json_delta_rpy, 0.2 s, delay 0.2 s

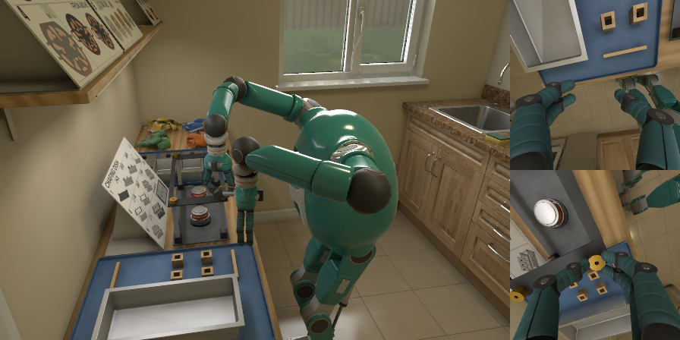R 418 90 185, -1 0 -100, -93 37 1, 14, tips 0 -15 145, 12 17 146, -12 15 146. L 360 342 200, 1 1 -100, -25 -97 -1, 57, tips 0 38 145, 12 -37 147, -12 -37 147. Base. Camera 456 1148 775, -13 -89 -43, -99 15 -1

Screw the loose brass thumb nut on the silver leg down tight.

{"right": {"rotation": {"roll": 0.3, "pitch": -0.3, "yaw": -2.3}, "grip": 0.00}, "left": {"grip": 0.46}}
